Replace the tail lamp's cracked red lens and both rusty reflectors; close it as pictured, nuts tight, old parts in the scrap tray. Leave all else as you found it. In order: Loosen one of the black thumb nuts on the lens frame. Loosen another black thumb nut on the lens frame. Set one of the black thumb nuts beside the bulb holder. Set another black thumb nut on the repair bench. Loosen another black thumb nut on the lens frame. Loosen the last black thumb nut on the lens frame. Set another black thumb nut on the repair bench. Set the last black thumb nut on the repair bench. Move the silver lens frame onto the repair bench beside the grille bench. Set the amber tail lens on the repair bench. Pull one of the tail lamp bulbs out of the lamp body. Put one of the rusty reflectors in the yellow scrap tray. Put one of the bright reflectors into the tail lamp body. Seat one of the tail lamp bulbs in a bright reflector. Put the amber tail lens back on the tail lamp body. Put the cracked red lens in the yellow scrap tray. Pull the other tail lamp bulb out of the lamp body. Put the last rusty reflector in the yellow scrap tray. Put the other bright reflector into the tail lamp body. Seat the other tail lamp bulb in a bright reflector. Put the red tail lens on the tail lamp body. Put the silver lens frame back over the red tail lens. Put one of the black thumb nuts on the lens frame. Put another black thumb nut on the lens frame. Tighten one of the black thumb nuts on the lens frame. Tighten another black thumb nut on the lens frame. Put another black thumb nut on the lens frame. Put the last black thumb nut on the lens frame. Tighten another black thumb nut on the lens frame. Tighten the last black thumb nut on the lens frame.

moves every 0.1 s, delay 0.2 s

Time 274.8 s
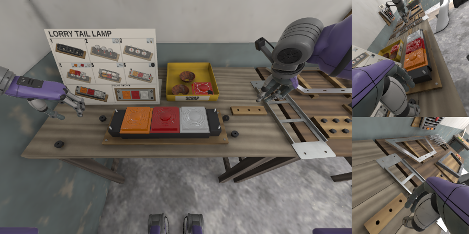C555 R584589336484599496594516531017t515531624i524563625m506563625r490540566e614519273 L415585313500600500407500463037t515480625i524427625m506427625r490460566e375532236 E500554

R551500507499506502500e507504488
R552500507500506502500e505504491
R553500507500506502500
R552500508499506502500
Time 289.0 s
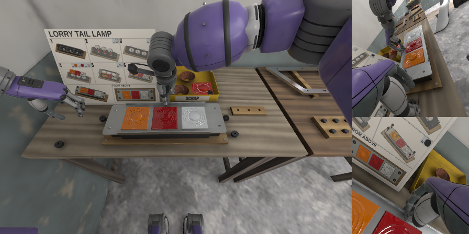C555 R490598339501596470502530596000t515539624i524552624m506553625r490543556e558520307 L415585313500600500407500463037t515480625i524427625m506427625r490460566e375532236 E500554

R503500501
R501500502
R500500502
R498500501
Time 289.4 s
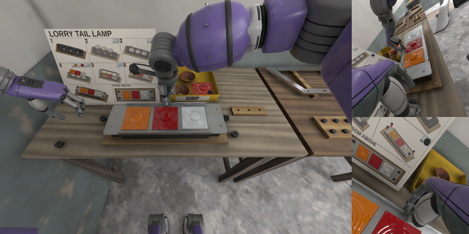C555 R491598339501596471502529596000t515539624i524552624m506553625r490543556e559520307 L415585313500600500407500463037t515480625i524427625m506427625r490460566e375532236 E500554

R498500500
R498499499
R499499498
R501500498
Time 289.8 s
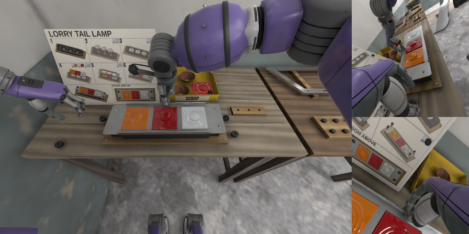C555 R490599339501596470502530596000t515539624i524552624m506553625r490543556e558521307 L415585313500600500407500463037t515480625i524427625m506427625r490460566e375532236 E500554

R502500499
R502501500
R500501501
R500502501
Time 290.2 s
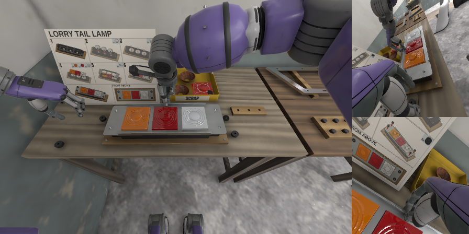C555 R490599338501596471502529596000t515539624i524552624m506553625r490543556e558521307 L415585313500600500407500463037t515480625i524427625m506427625r490460566e375532236 E500554

hold
R500500500
hold
hold
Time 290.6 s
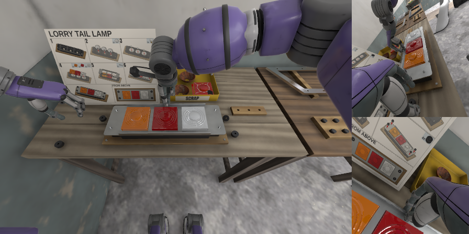C555 R491600339501596471502529596000t515539624i524552624m506553625r490543556e558521307 L415585313500600500407500463037t515480625i524427625m506427625r490460566e375532236 E500554

R500500499500500500500t504526489i497489495m499488493
Rt500501500i500499500m500499500
Rt500499500i500501500m500501500
Rt500499500i500502500m501502500
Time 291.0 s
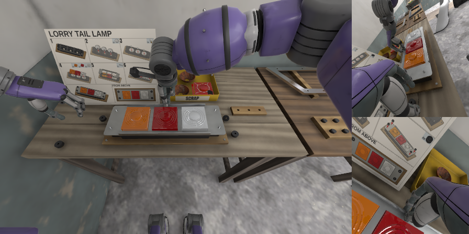C555 R491600339501596471502529596000t515539624i524552624m505553624r490543556e558521307 L415585313500600500407500463037t515480625i524427625m506427625r490460566e375532236 E500554

R500500500t500499499i500502499m500502499
Rm500502500
Rt500498500i500501500
Rt500498500
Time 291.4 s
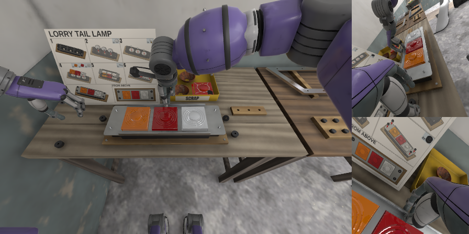C555 R491600339501596471502529596003t515537624i524555624m506556624r490543556e558521307 L415585313500600500407500463037t515480625i524427625m506427625r490460566e375532236 E500554

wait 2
R500499500t500498500
hold
R500498500t500497500
R500497500
R500495499t500498501
R500493499t500499501
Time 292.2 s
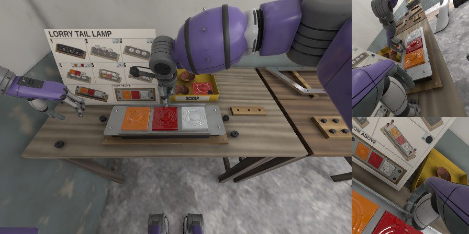C555 R491600339501596471502529596005t515536623i524556624m506556625r490543556e558521307 L415585313500600500407500463037t515480625i524427625m506427625r490460566e375532236 E500554

R500491500
R500488500t500501500
R500485500t500501500i500501500m500501500r500499503
R500483500r500498506
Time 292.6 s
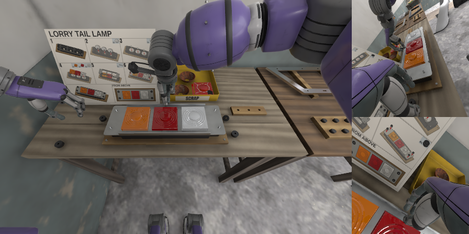C555 R491597339501596471502529596006t515535624i524556625m506556625r490543556e558520307 L415585313500600500407500463037t515480625i524427625m506427625r490460566e375532236 E500554

R500486500i500502500m500501500r500497507
Ri500502501r500498506
Rr500499504
R500500500
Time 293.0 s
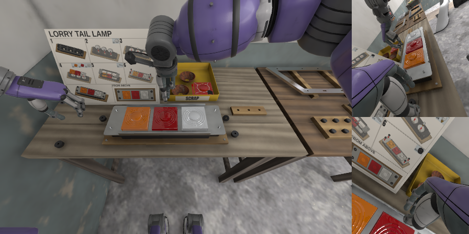C555 R491590339501596471502529596006t515536624i524557624m506557625r490540563e559516306 L415585313500600500407500463037t515480625i524427625m506427625r490460566e375532236 E500554

Rm500501500
R500501500r500500501 L500501500
R500502500e497496499 Le500495501
Re496493498 L500501500e500489501
Re496492497 L500501500e501484502
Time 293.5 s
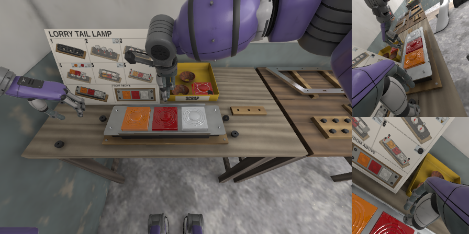C555 R491590339501596471502529596008t515536624i524558625m506558625r490540566e559516306 L415585313500600500407500463037t515480625i524427625m506427625r490460566e375532236 E500554

R500502500e495493497 Le501481503
R500502500e494491495 Le501477504
Re493491494 Le502476505
Re493490493 Le503475506
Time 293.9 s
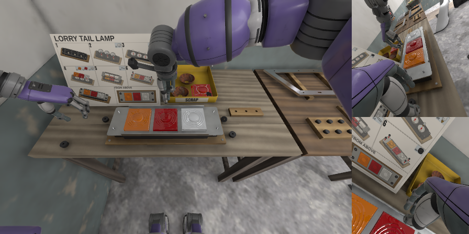C555 R490597341501596471502529596008t515536624i524558625m506559625r490540566e557519308 L415592316500600500407500463037t515480625i524427625m506427625r490460566e375532240 E500554

R500501500e493492493 L500501500e503477506
Re494493493 Le503480505
R500499500e495494494 L500499500e503485504
R500499500e497496496 L500498500e502491502
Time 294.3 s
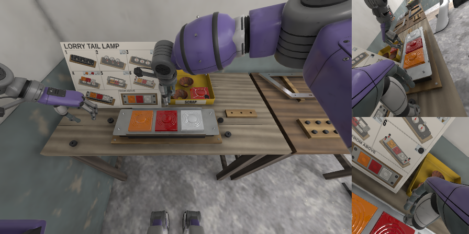C555 R490605346502595470502530595008t515536624i524558625m506559625r490540566e555523310 L415600321500600500407500463037t515480625i524427625m506427625r490460566e376530247 E500554

R500499500 L500499499e501496501
L500500500
hold
hold
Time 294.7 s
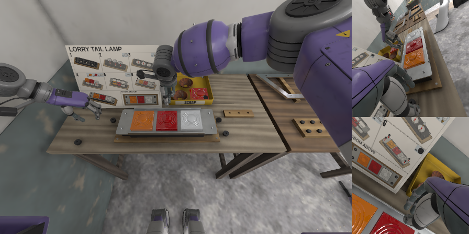C555 R490610350501595470502530595008t515536624i524558625m506559625r490540566e553527311 L415605324500600499407499463037t515480625i524427625m506427625r490460566e377530252 E500554

hold
R514496499502500500500t500497501i500503500m500503501 L490500495500491500500t500499500i500501500
R529494497504500500500t500491501i500508500m500508501 L479502489500480500500
R541494495506500500500t500486500i500514500m500513500 L470503483501472500500
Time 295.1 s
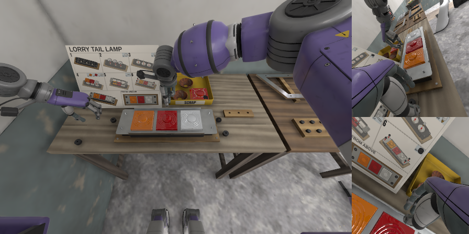C555 R490610350501596470502530596008t515536624i524558625m506559625r490540566e553527311 L415605325500600500407500463037t515480625i524427625m506427625r490460566e377531252 E500554

R548497494506500500500 L463504481501466500500
R550499494506500500500 L461506481500465500500e499514450
R551500495506501500500 L463510482500466500500e502508459
R551500495506501501500 L471520486500473500500
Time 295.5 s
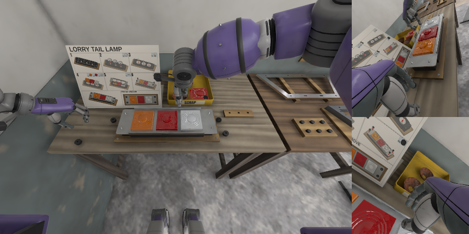C554 R507609349501598478502522598031t515524624i524571625m506570625r490540566e569522309 L403607318500600500429500430036t515479625i524428625m506427625r490460566e375537234 E500554

R550501494506500501500e549507477 L483531491500484500500
R552501494506500500500e552513472 L491533496500492501500e499498507
R550499495506500500500e547512468 L498525500e498494513
R550498496507500500500e545513462 L501513501e499495510
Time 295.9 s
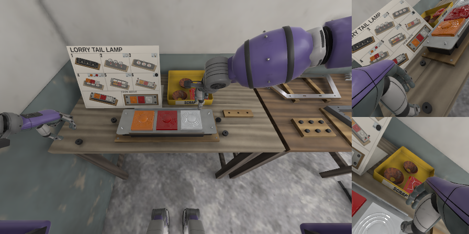C554 R529609347500599488502512599036t515521624i524573625m506572625r490540566e589522300 L390616312500600500462500408036t515479625i524428625m506427625r490460566e376540223 E500554

R549505494506500500500e537515463 L500505500500500500500
R539517495504500500500e525518472
R525528497503500500500e514524483
R511532499
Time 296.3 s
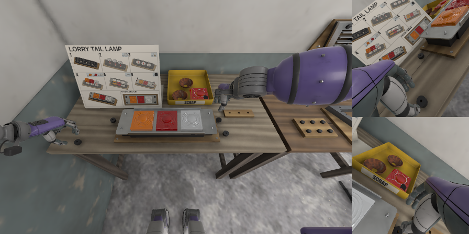C555 R551609344500600497502503600036t515521624i524573625m506572625r490540566e608528284 L390623311500600500464500407036t515479625i524428625m506427625r490460566e375537226 E500554

R504527500
R500515500
hold
hold
